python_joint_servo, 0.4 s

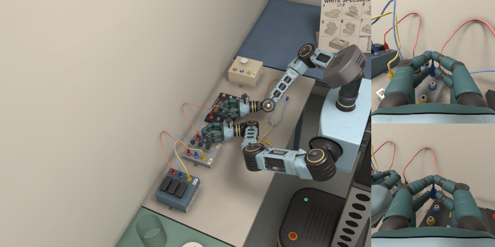R joints 69 41 -110 99 -51 -50 -140, 603 -77 117, 91 42 -2, 42 -91 -1, 0, tips 19 -3 129, 19 6 130, -19 11 131, -19 -10 131. L joints 66 1 -112 64 -11 -98 -150, 624 75 101, 89 46 3, 46 -89 0, 0, tips 19 2 131, 19 -6 132, -19 -11 131, -19 10 130. Torso joints 684. Base. Camera -4 1067 1615, 38 -51 -77, -88 -45 -13
right.servo_j([1.207, 0.715, -1.927, 1.727, -0.893, -0.869, -2.448])
right.gripper.move(0.000)
right.move_thumb(0.019, -0.003, 0.129)
right.move_index(0.019, 0.006, 0.130)
right.move_middle(-0.019, 0.011, 0.131)
right.move_ring(-0.019, -0.010, 0.131)
left.servo_j([1.156, 0.015, -1.957, 1.118, -0.191, -1.717, -2.625])
left.gripper.move(0.000)
left.move_thumb(0.019, 0.002, 0.131)
left.move_index(0.019, -0.006, 0.132)
left.move_middle(-0.019, -0.011, 0.131)
left.move_ring(-0.019, 0.010, 0.130)
torso.move(0.684)
base.move(0.000, 0.000, 0.000)

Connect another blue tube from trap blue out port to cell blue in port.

right.move_thumb(0.019, 0.024, 0.109)
right.move_index(0.019, -0.035, 0.093)
right.move_middle(-0.019, -0.034, 0.093)
right.move_ring(-0.019, 0.034, 0.093)
left.servo_j([1.137, 0.001, -1.963, 1.079, -0.197, -1.701, -2.610])
left.gripper.move(0.001)
left.move_thumb(0.019, -0.029, 0.106)
left.move_index(0.019, 0.039, 0.090)
left.move_middle(-0.019, 0.032, 0.095)
left.move_ring(-0.019, -0.032, 0.095)
